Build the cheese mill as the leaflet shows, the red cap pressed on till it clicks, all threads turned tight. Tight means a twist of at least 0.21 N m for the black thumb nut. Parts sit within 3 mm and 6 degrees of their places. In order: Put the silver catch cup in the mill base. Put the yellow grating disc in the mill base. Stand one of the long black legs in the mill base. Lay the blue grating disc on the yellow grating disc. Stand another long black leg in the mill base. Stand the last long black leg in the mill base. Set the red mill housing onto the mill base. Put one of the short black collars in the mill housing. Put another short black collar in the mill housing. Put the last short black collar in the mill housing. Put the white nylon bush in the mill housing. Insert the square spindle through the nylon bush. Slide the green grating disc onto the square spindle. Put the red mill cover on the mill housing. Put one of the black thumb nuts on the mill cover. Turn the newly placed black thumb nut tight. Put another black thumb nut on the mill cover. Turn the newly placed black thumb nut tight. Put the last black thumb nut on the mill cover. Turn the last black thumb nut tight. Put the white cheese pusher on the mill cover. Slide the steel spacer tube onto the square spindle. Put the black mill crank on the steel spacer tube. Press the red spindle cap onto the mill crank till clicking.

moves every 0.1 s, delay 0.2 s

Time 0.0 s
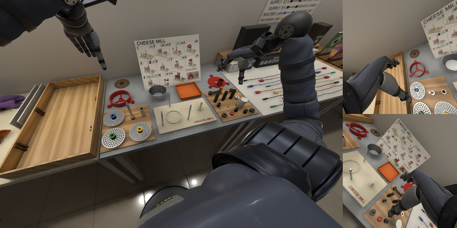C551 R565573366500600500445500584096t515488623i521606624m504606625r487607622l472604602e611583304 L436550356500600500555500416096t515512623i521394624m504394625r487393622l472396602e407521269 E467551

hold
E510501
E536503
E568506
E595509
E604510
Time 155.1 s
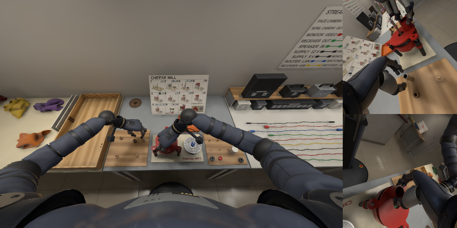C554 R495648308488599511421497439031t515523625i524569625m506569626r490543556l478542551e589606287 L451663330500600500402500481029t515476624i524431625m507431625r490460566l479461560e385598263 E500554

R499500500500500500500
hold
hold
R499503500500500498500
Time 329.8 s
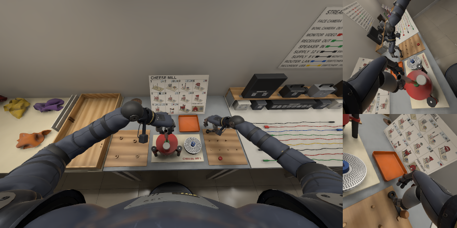C554 R566676349500600500441499581036t515521624i523572626m506572625r490540566l479539560e615602263 L495631317502600502404502474012t514467624i523441625m505439625r490457556l478458551e401603279 E500554

R500517500t500505500i500494500 L500526500
R500512500t500505500i500494500m500495500 L500522500t501486496i499507498m500507497
Rt500504500i500494500m501495500 L500516500t500495499i500502499m500503499
Rt500504500i500494500m501495500 L500511499t500501500i500499500m500499500
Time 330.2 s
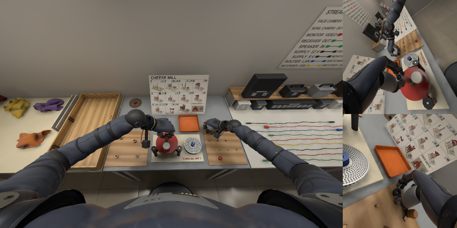C554 R566684348500600500442500581026t515526624i523566626m506567625r490540566l479539560e612604264 L495643317502600502404502474012t514467624i524441625m505439625r490457556l478458551e401606275 E500554

Rt500504500i500494500m500495500 L500505500t500502500i500498500m500498500
R500500500t500499500i500499499m500495500 L500501500t500503500i499497500m500497500
Rt500502499i500497499m500499500 Lt500504500i500496500m500496500
Rt501510497i499494498m500497498r500500499l500500499 Lt500505500i500493500m500494500r500502504l501502503
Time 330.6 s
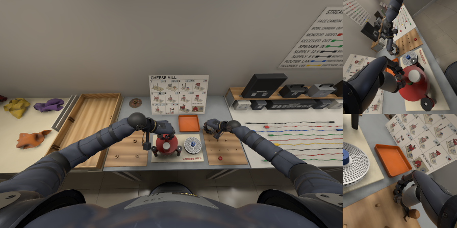C554 R566684349499600500442499581021t515527625i524563626m506563626r490540566l479539560e612604264 L495645317502600502404502474017t514470625i524439625m505437625r490457556l478458551e401607274 E500554

Rt502518495i499492498m499495497r500500497l500500497 Lt501503500i500495500m501496500l500501503
Rt501516496l501500497 Lr500502507l500501504
Ri499492498r500500497 Lr500500504l500501502
Rt501515496m500494498r500500497l501501498 Lr500500503l501503504
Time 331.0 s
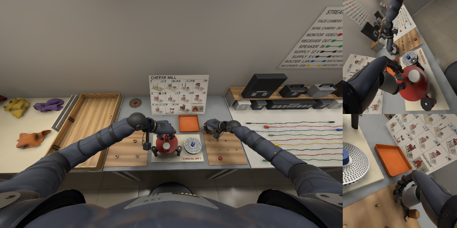C554 R566684348500600500442499581019t515528624i524562626m506562625r490540564l479539557e612605264 L495645317502600502404502474027t515474625i524433625m506432625r490459560l478459554e401607274 E500554

Rl500500498 Lr500500502l501502503
Rt502516496i498491497r500500497l500500498 Lr500500502
Rr500500497l500500498 Lr500500502l500500502
Rt502517495m500493497l500501498
Rr500501497l500501498 Lr500501501
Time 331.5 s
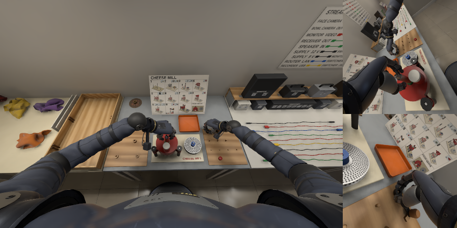C554 R566684348499600500442499581018t515529624i524562626m506562625r490540560l479540554e612605264 L495645317502600502404502474027t515474625i523433625m506432625r490459564l479462558e401607274 E500554

Ri499490497l500501498 Lr500501501l500499501
Rt502518495
R500498500r499501499l500501499 L500499500
R500489500t502519494l500501499 L500490500499500500500
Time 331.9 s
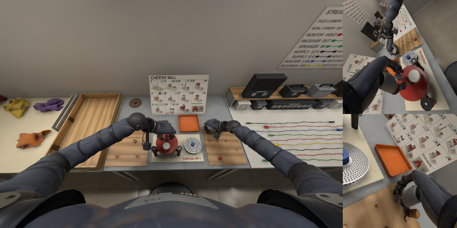C554 R566684348499600500442499581018t515529624i524561626m506562625r491541557l478541552e612605264 L495645317502600502404502474027t515474625i523433625m506432625r490460566l478461560e401607274 E500554

R499478499m499492497r499501499 L500479500499500501500
R495465497i497489497r500502499 L498467500499499501500
R489456495500499500500t503520494i497489496 L493461500499498501500
R482454492 L475472499499495501500
